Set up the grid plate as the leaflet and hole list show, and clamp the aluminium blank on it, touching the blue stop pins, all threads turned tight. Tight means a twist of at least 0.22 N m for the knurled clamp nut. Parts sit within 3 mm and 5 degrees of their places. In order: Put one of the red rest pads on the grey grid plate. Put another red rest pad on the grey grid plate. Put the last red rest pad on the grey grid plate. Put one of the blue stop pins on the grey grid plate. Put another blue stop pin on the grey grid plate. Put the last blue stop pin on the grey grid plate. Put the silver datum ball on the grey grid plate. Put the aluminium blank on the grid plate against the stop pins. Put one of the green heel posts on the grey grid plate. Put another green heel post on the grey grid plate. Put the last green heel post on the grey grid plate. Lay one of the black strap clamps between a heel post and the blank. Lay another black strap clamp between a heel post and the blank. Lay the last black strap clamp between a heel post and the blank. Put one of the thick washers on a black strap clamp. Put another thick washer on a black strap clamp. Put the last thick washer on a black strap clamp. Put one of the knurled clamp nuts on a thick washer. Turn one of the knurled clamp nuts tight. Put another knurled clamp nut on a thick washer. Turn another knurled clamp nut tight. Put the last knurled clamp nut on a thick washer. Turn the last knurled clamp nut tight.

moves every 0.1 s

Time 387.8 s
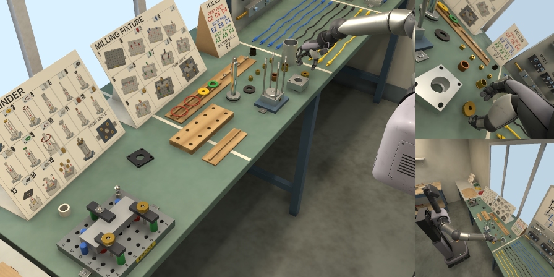C540 R589732625500600500426500568040t512513604i520565605m506566605r492534556e651658559

R499516498
R500522498
R500521498
R500515498
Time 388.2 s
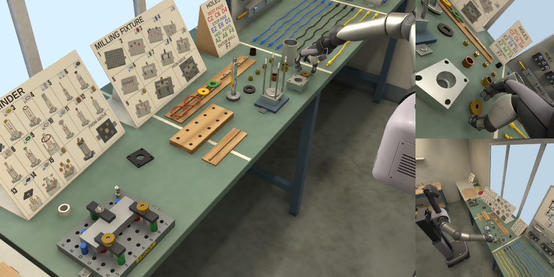C540 R589738625500600500426500568040t512513604i520565605m506566605r492534556e649660559

R500508499
hold
hold
Rt500504500i500496500m500496500
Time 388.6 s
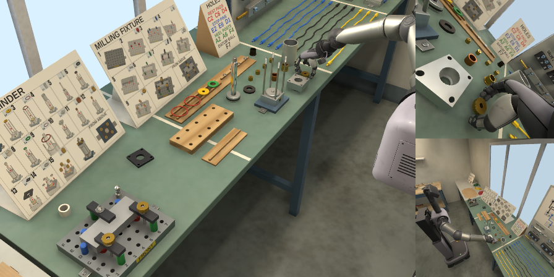C540 R589741625500600500426500567040t512513604i520565605m506566605r492534556e648661560

Rt500510500i500495500m500490500
Rt500505500i500495500m500495500
Rt500504500i500495500m500495500
Rt500503500i500495500m500497500
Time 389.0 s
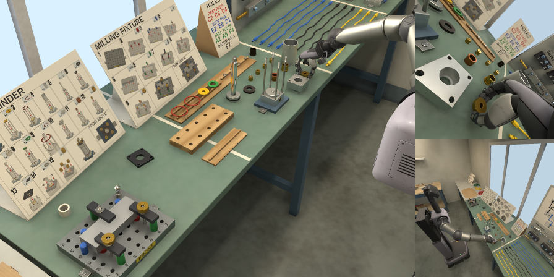C540 R589741625500600500426500568027t512519604i520559605m506559605r492534556e648661560

hold
Rt500504499m500498499
Rt502517495i499493498m499492497r500500498
Rt503528489i498487495m499487494
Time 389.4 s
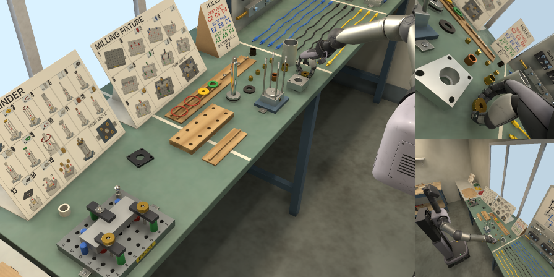C540 R589741625500600500426500568023t513521604i520557605m505557605r492534555e648661560

Rt503528489i498486495m499486494r500500497
Ri498486495m500485494
Rr500500498
Rt502525491i499487496m500486495r500500498
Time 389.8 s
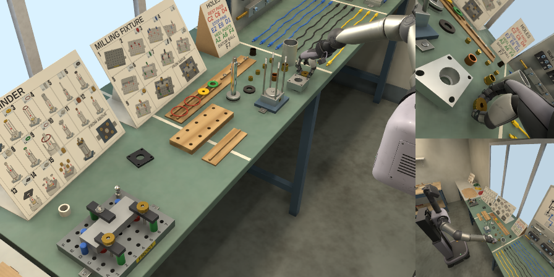C540 R589741625500600500426500568021t513523604i519556605m505557605r492534552e648661560

Rt501522492i499489497m499488496r500500498
Rt501519494i499490498m499490497r500500498
R499496498500499500500t500515495i499493498m500492497r500500498
R498491497500498500500t500513496i499494498r500500498
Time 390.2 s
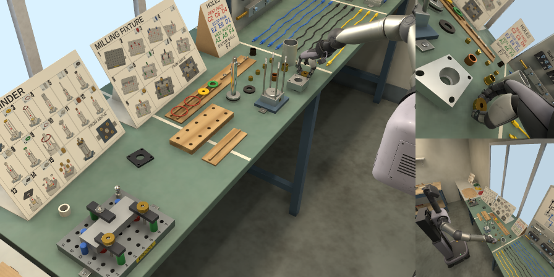C540 R589740625500600500426500567021t513522604i520556605m505557605r492534550e649661560

R495480493501493500500t500511498i499495499m500494498r500501498
R491464488501486500500t500509498
R486449483500477500500t500512497r500501499e518496495
R481437478500471500500r500501499e514497497
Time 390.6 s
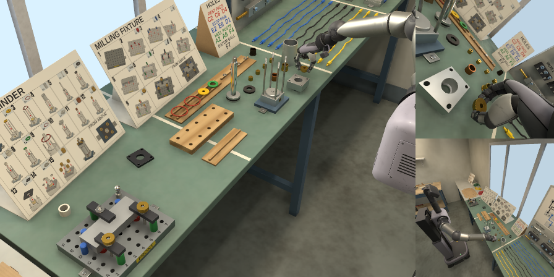C540 R586731622500600500418500557022t513521604i520556605m505557605r492535548e652659559

R478431475500466500500t500511497e506493497
R476428473500463500500t500512497r500501499
R474430471500460500500i499494498m500493497
R472433469500458500500t500513496
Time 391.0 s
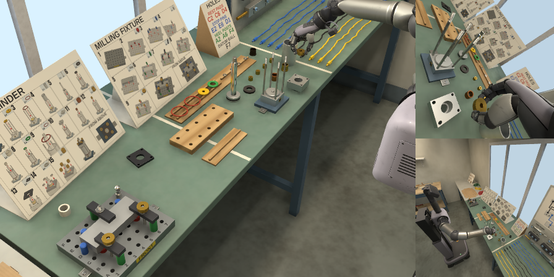C540 R579708614500600500402500520022t513522604i520556605m505557605r492536547e652656558

R472440468500457500500
R472447469500458500500t500515496i499493498m500492497
R476458472500464500500t500519495i499492498m500491497
R482470479500472500500t501521493i499490497m500489496
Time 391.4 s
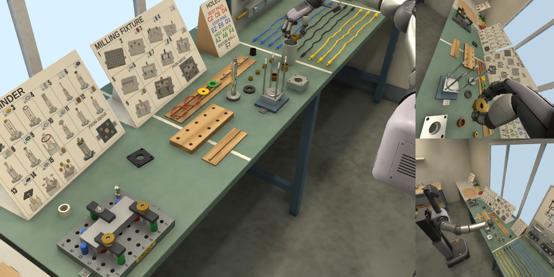C540 R570690604500600500404500473021t512522604i519556605m505557605r492536547e640651558

R489481486500482500500
Rt501519494i499491498m500490496
Rt501517495i499492498
Rt501516495i499493498m500491497
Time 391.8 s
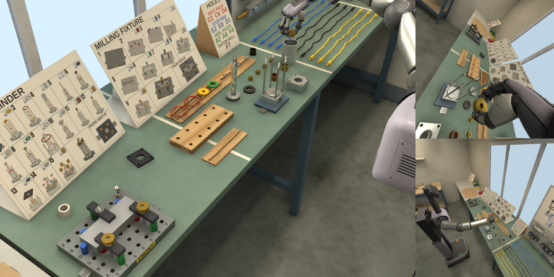C540 R567686601500600500409500458021t512522604i520556605m505557605r492536547e634650557

R500499498t501514496i499494498m500492497
Rt500512497i499495499m500493498
Rt500511497m500494498
Rt500510497i499496499
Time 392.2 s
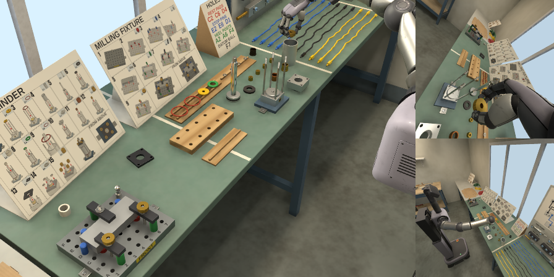C540 R567686601500600500409500458022t512522604i520556605m505557605r492536547e634650557

hold
hold
Rt501514496i499494498m500492497
Rt502518495i499492498m500490496
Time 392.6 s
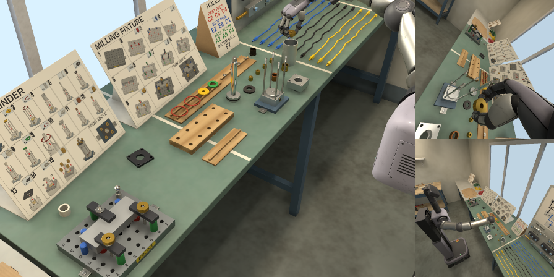C540 R567686601500600500409500458022t512522604i519556605m505557605r492536547e634650557

Rt502520494i499491497m499489496
Rt502521494 B502504506
Ri499490498 B504511516
Rt502520494i499491498m500489496 B507520528
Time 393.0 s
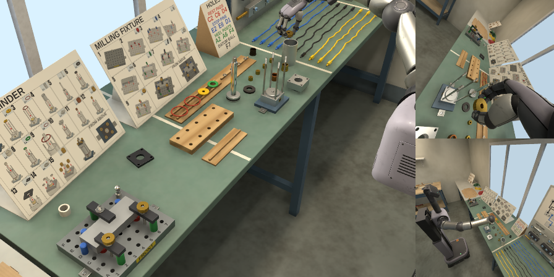C540 R563686599500600500410500456021t512522604i520555605m505557605r492536547e630650556

Rt501518495i499492498m500490496 B510527539
Rt501515496i499493498m500491497 B513534549
Rt501512497i499495498m500493497 B514540557
Rt501510498i499496499m500494498 B516545564
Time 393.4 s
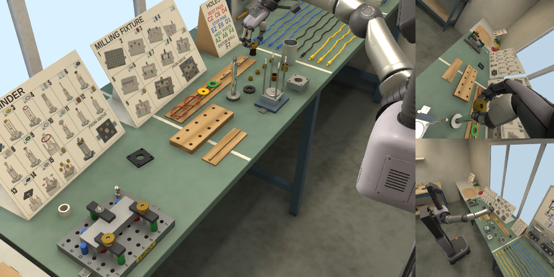C540 R524686575500600500419500442022t512522604i520555605m505557605r492536547e593649541

Rt500508498i499497499m500495498 B517549570
B517552575
Rt500509498 B517554577
Rt501512497i500495499m500494498 B518554578
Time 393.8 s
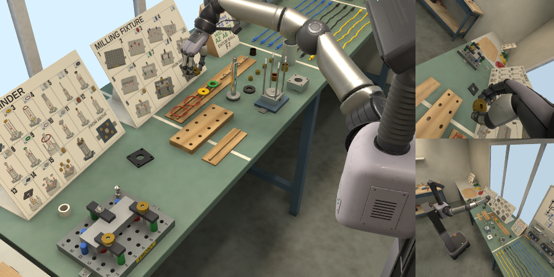C540 R484686538500600500432500427022t512521604i519556605m505557605r492536547e563650522

Rt501514496i500494498m500493497 B518553577
Rt501515496m500492497 B517551574
B516548569
Rt501516496i499494499 B515544563
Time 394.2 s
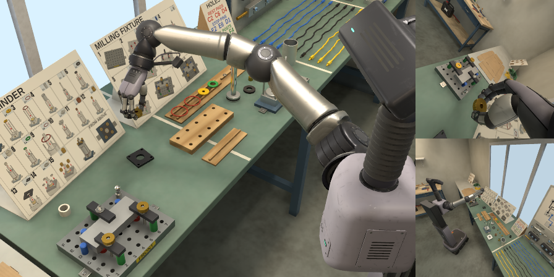C540 R447686482500600500452500412021t512522604i520555605m505556605r492536547e524650483

Rt501517495i498493498m500491497 B514538556
B512532547
Rt501516495 B509525536
B506518525
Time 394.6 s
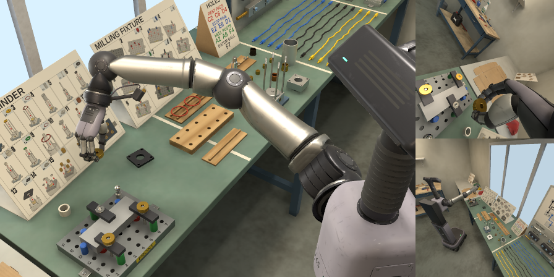C540 R434686452500600500463500407021t512522604i519555605m505557605r492536547e513650466

Rt501515496i499494498m500492497 B504509514
hold
hold
hold
